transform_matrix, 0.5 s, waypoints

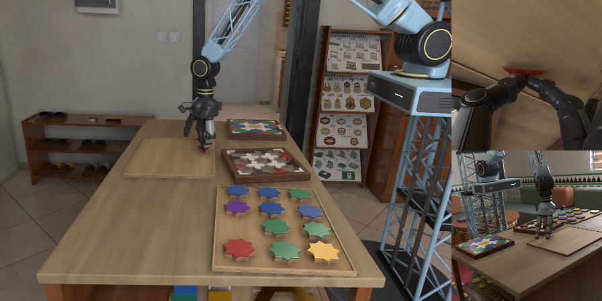R 763 -49 45, -1 0 -100, 47 -88 0, 0, tips 0 -13 175, 30 113 166, 0 8 177, -30 113 166. Base. Camera 680 1173 466, 0 -94 -34, -100 -2 4
matrix: 0.882 0.471 -0.006 0.763 0.471 -0.882 0.001 -0.049 -0.005 -0.004 -1.000 0.045; gripper: 0.000; thumb: 0.000 -0.013 0.175; index: 0.030 0.113 0.166; middle: 0.000 0.008 0.177; ring: -0.030 0.113 0.166
base: 0.000 0.000 0.000

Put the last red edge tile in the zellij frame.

matrix: 0.964 0.266 -0.005 0.747 0.266 -0.964 0.002 -0.046 -0.004 -0.004 -1.000 0.076; thumb: 0.000 -0.002 0.170; index: 0.030 0.108 0.169; middle: 0.000 -0.009 0.168; ring: -0.030 0.115 0.165
